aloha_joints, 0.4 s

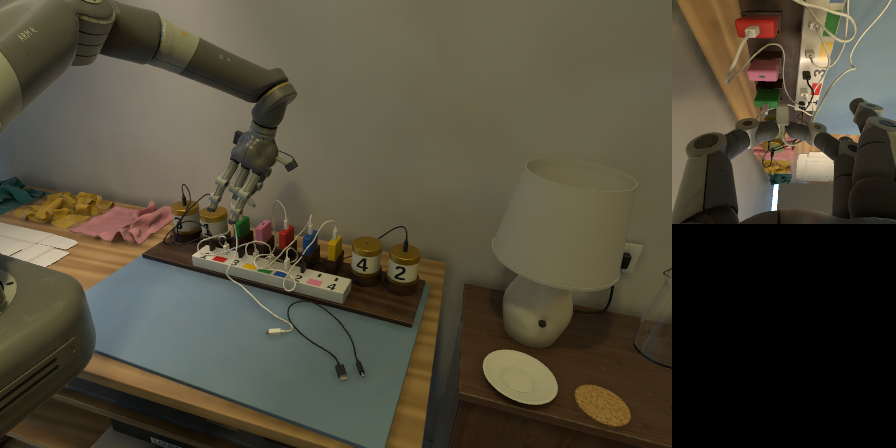R joints -30 69 -54 70 -80 -88 -5, 755 119 215, 4 33 -94, -100 4 -3, 9, tips 0 -19 158, 30 94 176, 0 13 161, -30 94 176. Torso joints 970. Base. Camera -74 -423 627, 84 30 -45, 35 -93 4
[-0.526, 1.208, -0.941, 1.224, -1.388, -1.533, -0.086, 0.06, 0.000, -0.019, 0.158, 0.030, 0.094, 0.176, 0.000, 0.013, 0.161, -0.030, 0.094, 0.176, 0.970, 0.000, 0.000, 0.000]

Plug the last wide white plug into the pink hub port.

[-0.490, 1.329, -0.898, 1.109, -1.345, -1.439, -0.168, 0.00, 0.000, -0.010, 0.153, 0.030, 0.095, 0.176, 0.000, -0.001, 0.152, -0.030, 0.095, 0.176, 0.971, 0.000, 0.000, 0.000]
